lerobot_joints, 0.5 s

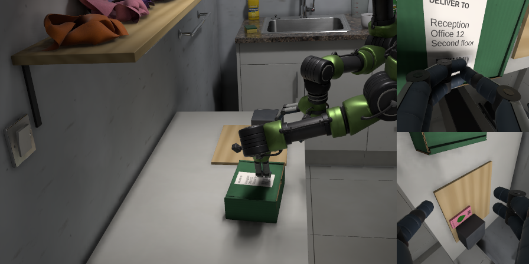R joints -33 -19 117 -4 -105 60, 357 -151 174, 51 -40 -76, 73 -26 63, 79, tips 0 -49 146, 12 48 147, -12 48 147. L joints -11 14 63 63 -92 76, 469 -17 107, -16 -39 -91, -30 -86 42, 0, tips 0 5 144, 12 -4 146, -12 -4 146. Torso joints 767. Base. Camera 727 1265 822, -5 -91 -40, -99 8 -8
{"right_j1.pos": -33.4, "right_j2.pos": -19.4, "right_j3.pos": 116.7, "right_j4.pos": -4.2, "right_j5.pos": -105.5, "right_j6.pos": 59.8, "right_grip.pos": 63, "right_thumb_x.pos": 0.0, "right_thumb_y.pos": -48.6, "right_thumb_z.pos": 145.7, "right_index_x.pos": 11.5, "right_index_y.pos": 48.0, "right_index_z.pos": 146.8, "right_middle_x.pos": -11.5, "right_middle_y.pos": 47.9, "right_middle_z.pos": 146.8, "left_j1.pos": -11.5, "left_j2.pos": 14.1, "left_j3.pos": 62.9, "left_j4.pos": 63.4, "left_j5.pos": -92.0, "left_j6.pos": 75.7, "left_grip.pos": 0, "left_thumb_x.pos": 0.0, "left_thumb_y.pos": 4.7, "left_thumb_z.pos": 144.3, "left_index_x.pos": 11.5, "left_index_y.pos": -4.5, "left_index_z.pos": 145.5, "left_middle_x.pos": -11.5, "left_middle_y.pos": -4.2, "left_middle_z.pos": 145.8, "t1.pos": 767.4, "forward.pos": 0.0, "left.pos": 0.0, "turn_left.pos": 0.0}

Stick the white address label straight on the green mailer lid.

{"right_j1.pos": -33.4, "right_j2.pos": -19.3, "right_j3.pos": 116.5, "right_j4.pos": -4.2, "right_j5.pos": -105.5, "right_j6.pos": 59.7, "right_grip.pos": 63, "right_thumb_x.pos": 0.0, "right_thumb_y.pos": -48.9, "right_thumb_z.pos": 145.7, "right_index_x.pos": 11.5, "right_index_y.pos": 48.3, "right_index_z.pos": 146.8, "right_middle_x.pos": -11.5, "right_middle_y.pos": 48.3, "right_middle_z.pos": 146.8, "left_j1.pos": -11.1, "left_j2.pos": 14.2, "left_j3.pos": 58.8, "left_j4.pos": 63.4, "left_j5.pos": -90.6, "left_j6.pos": 72.1, "left_grip.pos": 0, "left_thumb_x.pos": 0.0, "left_thumb_y.pos": 2.7, "left_thumb_z.pos": 144.3, "left_index_x.pos": 11.5, "left_index_y.pos": -3.5, "left_index_z.pos": 145.6, "left_middle_x.pos": -11.5, "left_middle_y.pos": -3.2, "left_middle_z.pos": 145.8, "t1.pos": 767.4, "forward.pos": -0.1, "left.pos": 0.1, "turn_left.pos": 0.0}
